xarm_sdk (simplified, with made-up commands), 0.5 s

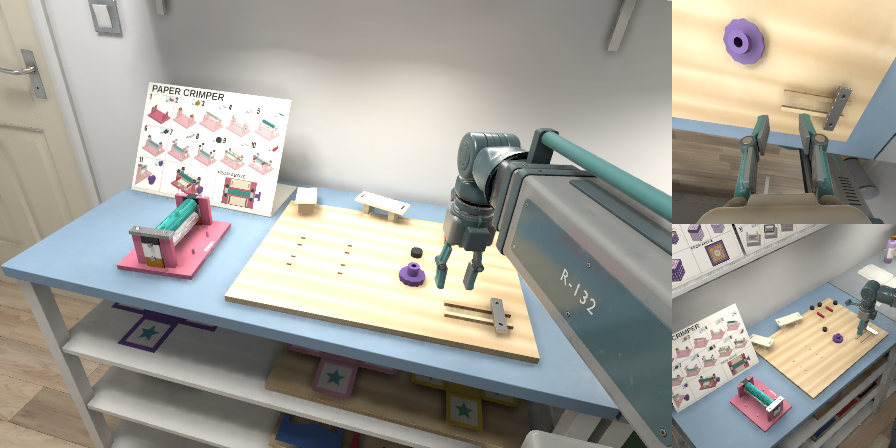R 179 -479 93, 1 0 -100, -98 -22 -1, 38. Base. Camera 279 109 529, 17 -84 -52, -97 -23 5
arm.set_servo_cartesian([178.9, -478.8, 92.9, -179.5, 0.0, -77.5])
arm.set_gripper_position(340)
base.move(0.0, 0.0, 0.0)

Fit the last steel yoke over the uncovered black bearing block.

arm.set_servo_cartesian([89.3, -482.4, 83.5, -179.7, 0.1, -90.2])
base.move(-0.2, 0.1, 0.0)
